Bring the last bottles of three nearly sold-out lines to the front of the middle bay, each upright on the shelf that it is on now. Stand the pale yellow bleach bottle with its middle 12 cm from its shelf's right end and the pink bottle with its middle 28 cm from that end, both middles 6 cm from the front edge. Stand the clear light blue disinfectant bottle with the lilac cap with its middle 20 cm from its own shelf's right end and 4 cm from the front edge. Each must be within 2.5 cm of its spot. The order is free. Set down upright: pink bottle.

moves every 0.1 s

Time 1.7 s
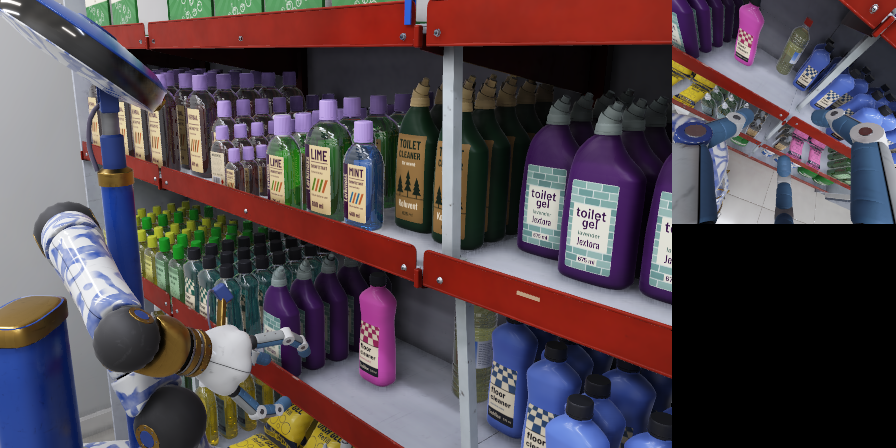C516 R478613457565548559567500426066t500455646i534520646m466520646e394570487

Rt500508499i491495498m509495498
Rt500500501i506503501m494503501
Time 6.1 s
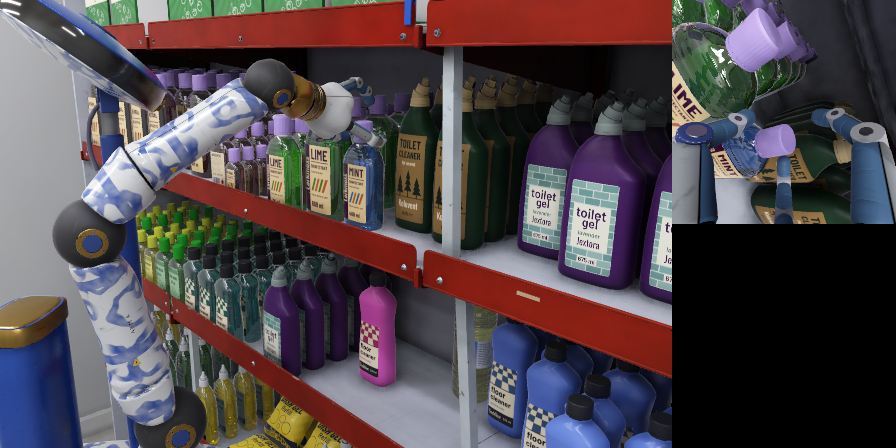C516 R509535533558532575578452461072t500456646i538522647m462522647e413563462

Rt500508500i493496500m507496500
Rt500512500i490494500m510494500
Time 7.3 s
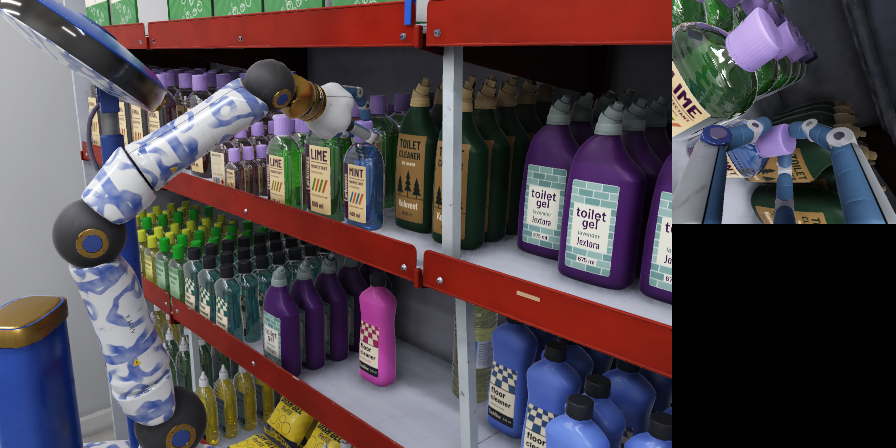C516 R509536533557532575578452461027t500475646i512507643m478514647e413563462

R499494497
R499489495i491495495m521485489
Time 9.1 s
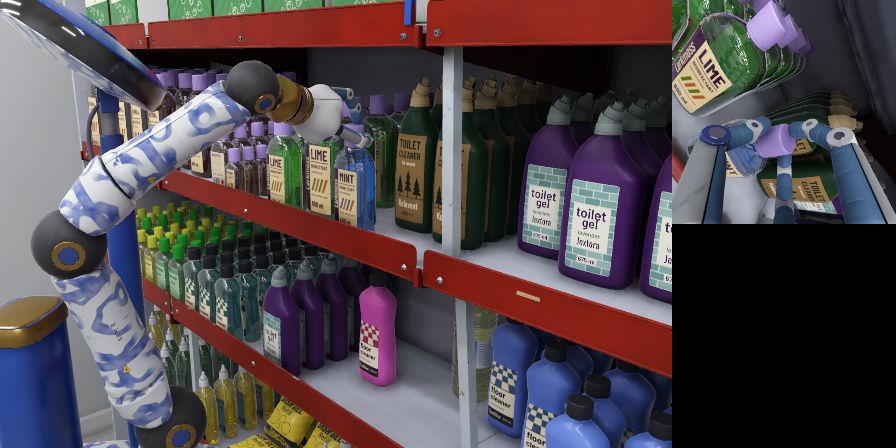C516 R505535521558532575578452460029t500474647i513507643m477514647e408565457

R500501500t500499500i501501500m499501500
Rt500499500i501501500m499501500
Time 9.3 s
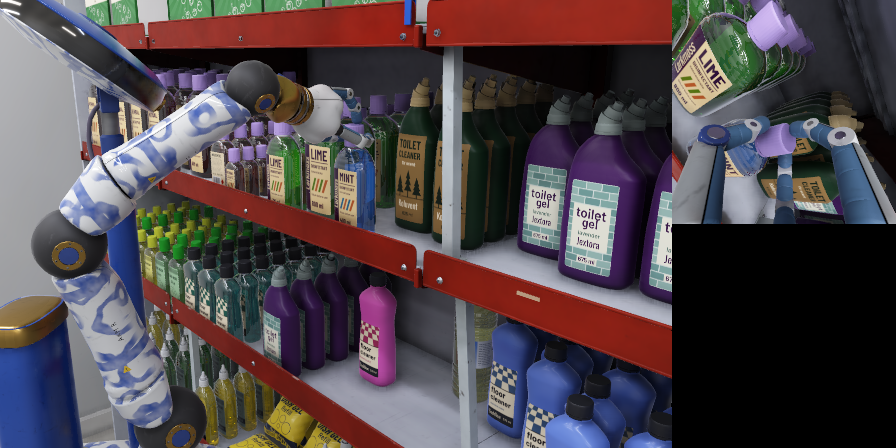C516 R505536521558532575578452460032t500473647i514508644m476515647e408565457

Rt500498500i502501500m498501500
Rt500494500i508505501m494502500
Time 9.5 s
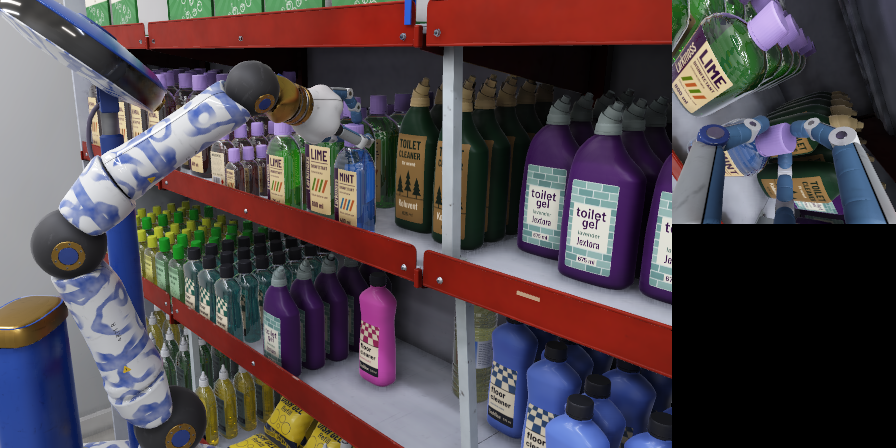C516 R505536521558532575578452461034t500472647i515508644m475516647e408565457

Rt500487500i517510502m490504500
Rm493503499
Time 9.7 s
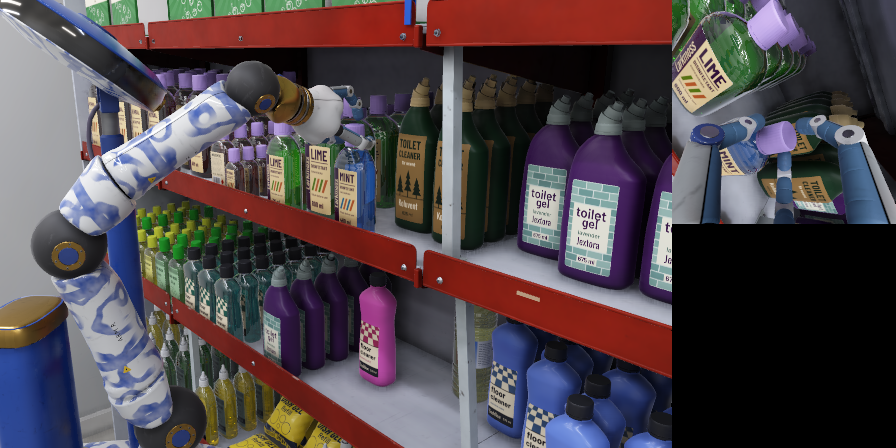C516 R505536521558532575578452461050t500464647i524514645m470518647e408565457

Rt500495500i512507502
Rm499501500
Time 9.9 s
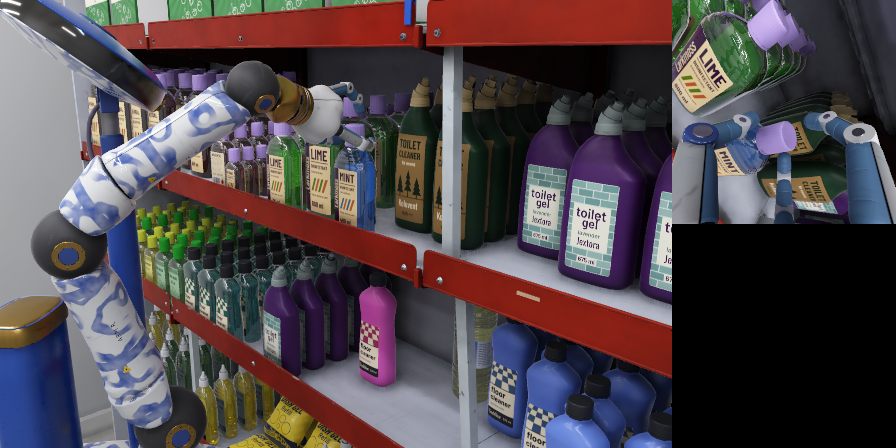C516 R505536521558532575578452461059t500461647i531518646m468519646e408565457

hold
hold
hold
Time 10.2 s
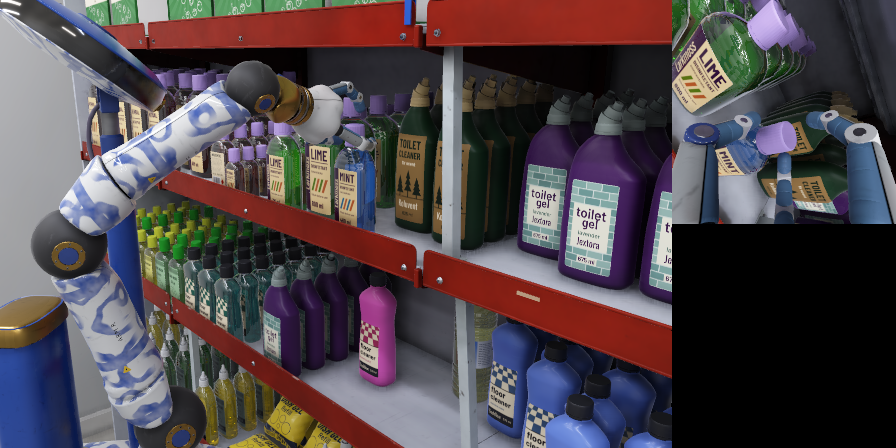C516 R505536521558532575578452461060t500462647i532519647m467519647e408565457

R494497492t500497500i503502500m497501500
R487495483t500493500i507504500m493503500
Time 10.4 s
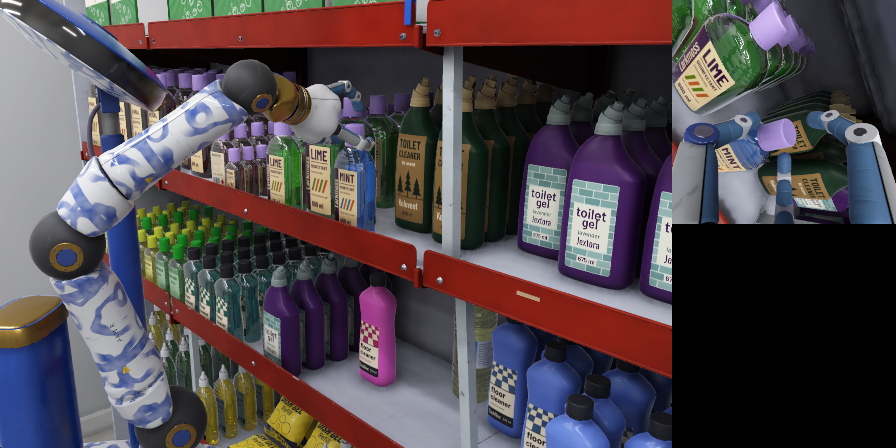C516 R503535518558532575578452460062t500461647i533519647m466520647e407566457

R481493474
R477492469
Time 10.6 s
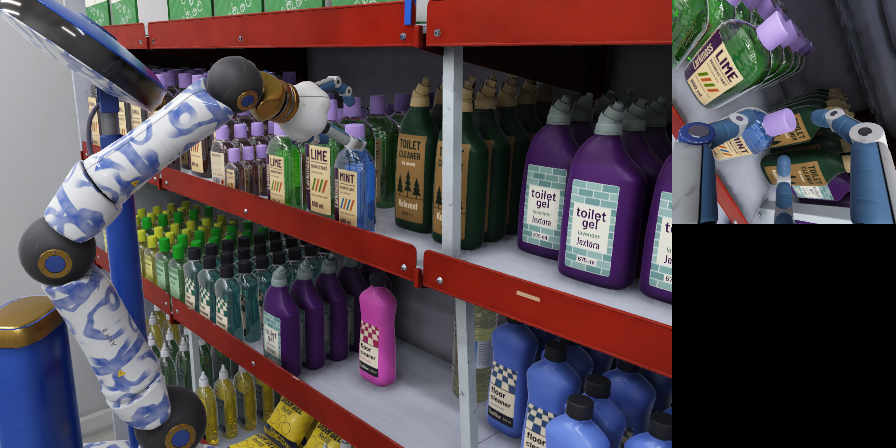C516 R498534512558532575578452460072t500456647i538522647m462522647e404567455

R475492467
R475493468m499501500
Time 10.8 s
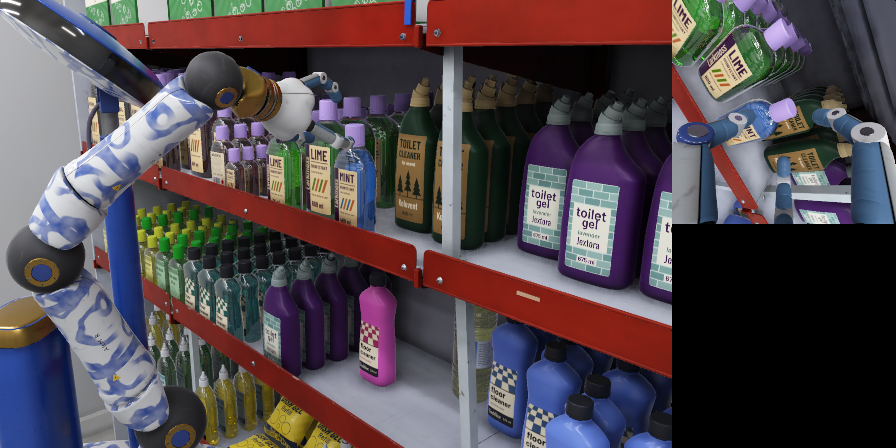C516 R493532505558532575578452460074t500455647i539522647m461522647e401569453

R481494475
R488496484
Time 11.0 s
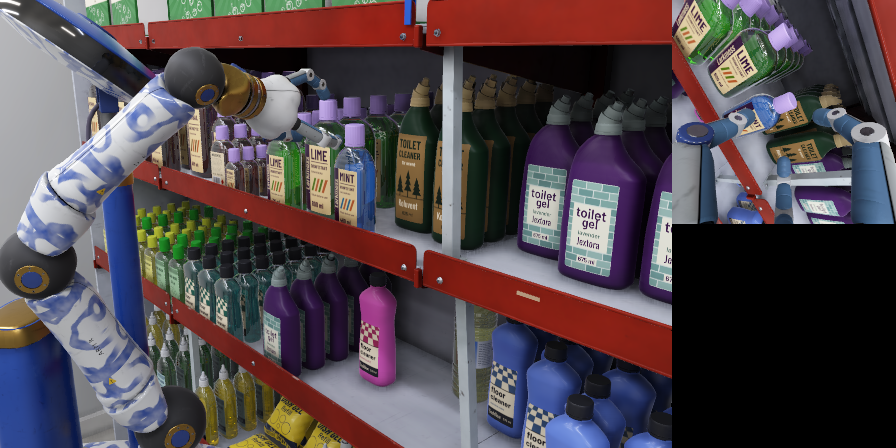C516 R489531500558532575578452460074t500455647i539522647m461523647e399570451

R495499493
hold
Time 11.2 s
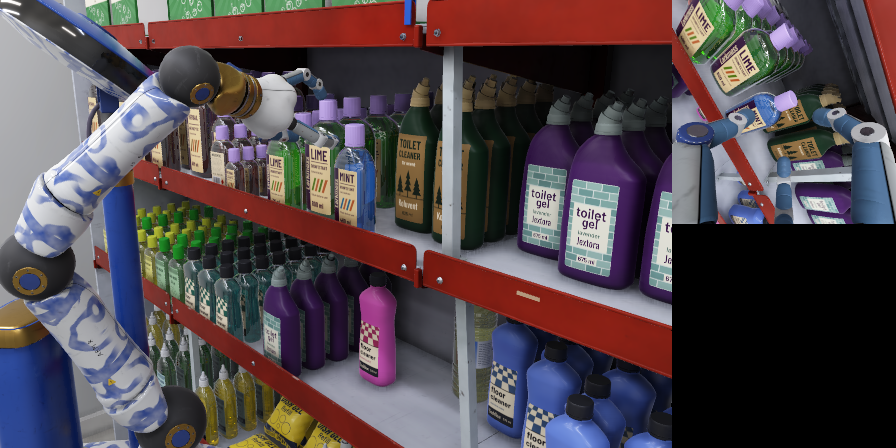C516 R488531499558532575578452460074t500455647i539522647m461523647e399570451

hold
R500500500
hold
R500501500
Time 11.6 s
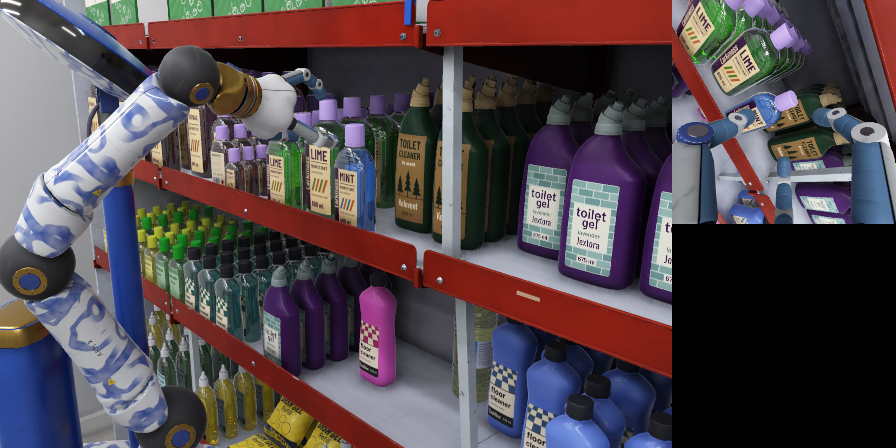C516 R488531499558532575578452461074t500455647i539522647m461523647e399570451

R500505500e502506497
R500509500e502510498
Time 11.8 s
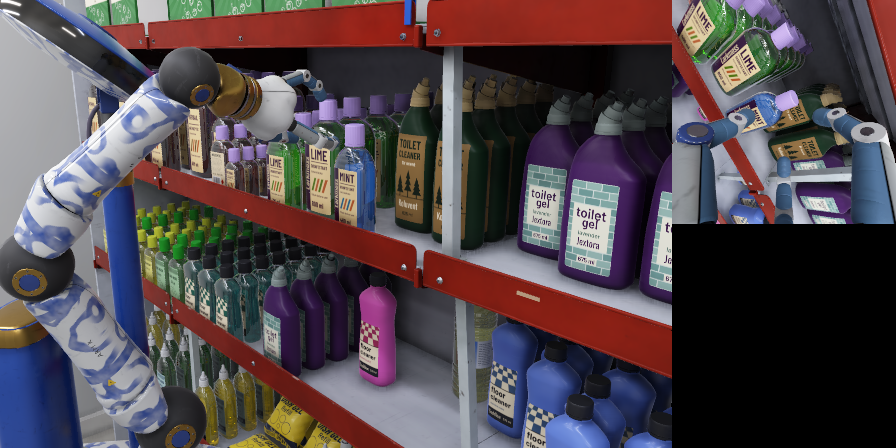C516 R488532499558532575578452461074t500455647i539522647m461523647e399571450

R500512500e502513500
R500515500e501516500
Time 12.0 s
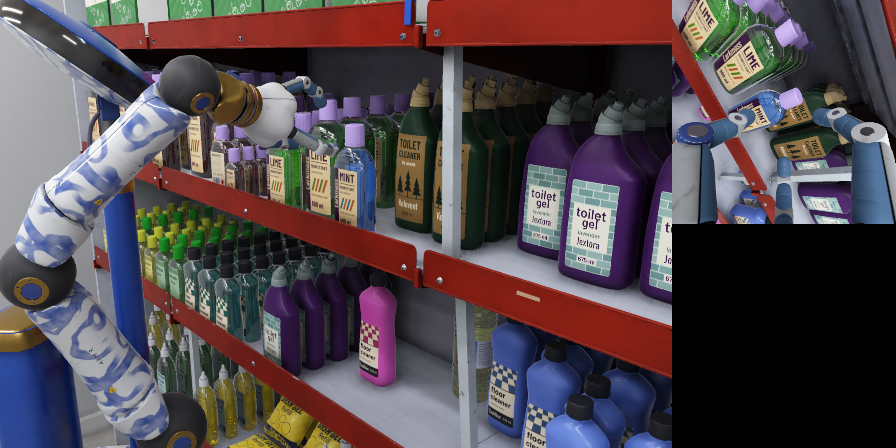C516 R488535499558532575578452461074t500455647i539522647m461523647e399574450

R500519500e501519500
R500523500e499521500
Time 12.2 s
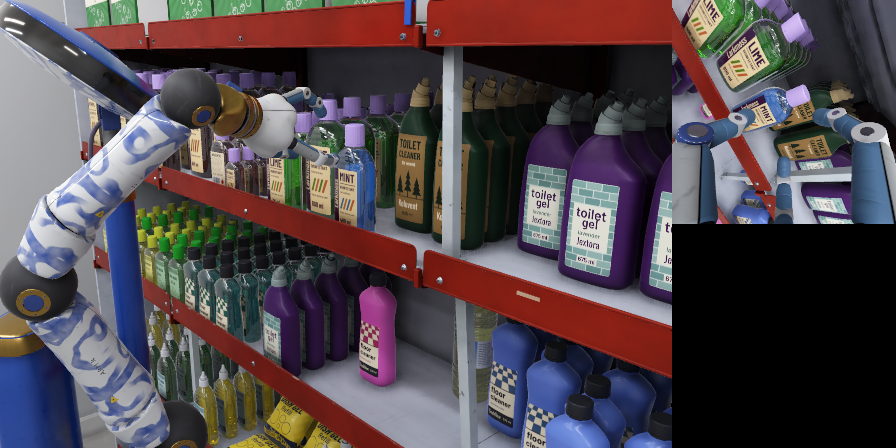C516 R488539499558532575578452461074t500455647i539522647m461523647e399579450

R500525500e497522499
R500525500e497522498
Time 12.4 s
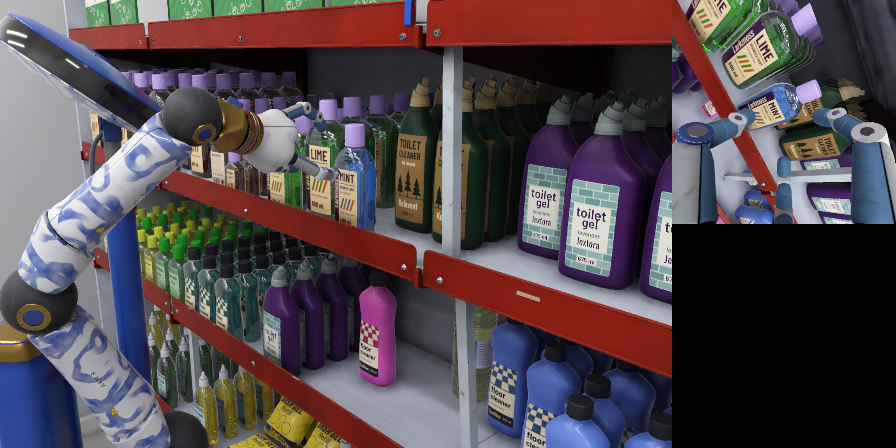C516 R488544499558532575578452461074t500455647i539522647m461523647e398584450

R500522500e500521499
R500521500e501521500
